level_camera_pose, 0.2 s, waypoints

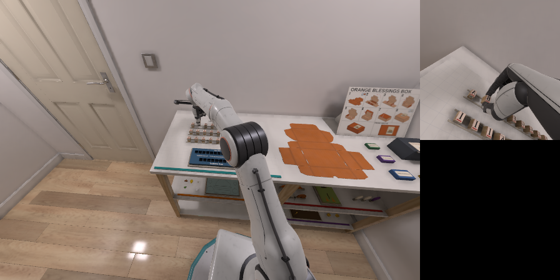R -72 570 766, 1 100 0, 8 0 100, 6, tips 21 44 176, 23 81 178, 9 62 100, -14 57 89, -30 57 80. Base. Camera 633, 0 70 71, 100 0 0
R482643441501600500508500600006t500500500i500500500m500500500r500500500l500500500 B500500500

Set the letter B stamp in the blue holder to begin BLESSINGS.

R485638437501600500509500600000t501510498i501491497m500500497r500500496l500501497
